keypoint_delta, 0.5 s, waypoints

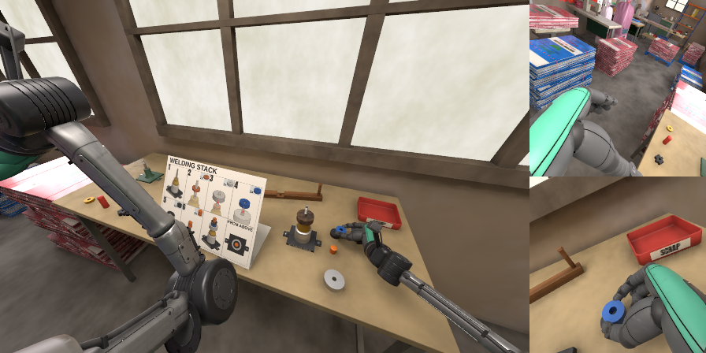R 283 527 442, -55 54 64, 76 1 65, 20, tips 16 21 124, 16 66 125, 7 45 63, -10 43 56, -22 41 51. L -422 141 288, -42 60 68, 85 0 53, 96, tips 15 12 123, 21 -106 124, 4 -106 125, -13 -107 122, -28 -104 102. Base. Camera 566, -1 54 84, 100 1 0

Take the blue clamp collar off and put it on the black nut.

R488515509512501511489501490t501511498i501491498m500500500r500499500l500500500 L500500500 B500500500
